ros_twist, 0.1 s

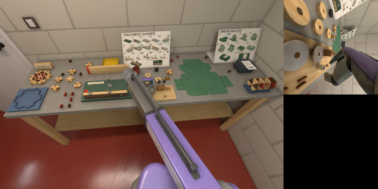R 639 329 64, -30 -64 -71, 90 -43 0, 15, tips 15 24 122, 15 71 123, 7 36 87, -8 31 79, -18 32 71. Base. Camera 26 198 829, 57 20 -80, 33 -94 0

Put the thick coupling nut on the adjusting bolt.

twist: {linear: {x: -0.002, y: -0.014, z: -0.025}, angular: {x: 0.00, y: 0.00, z: 0.00}}
gripper: {position: 0.015}
thumb: {thumb_x: 0.000, thumb_y: 0.000, thumb_z: 0.000}
index: {index_x: 0.000, index_y: 0.000, index_z: 0.000}
middle: {middle_x: 0.000, middle_y: 0.000, middle_z: 0.000}
ring: {ring_x: 0.000, ring_y: 0.000, ring_z: 0.000}
little: {little_x: 0.000, little_y: 0.000, little_z: 0.000}
cmd_vel: {linear: {x: 0.000, y: 0.000}, angular: {z: 0.00}}
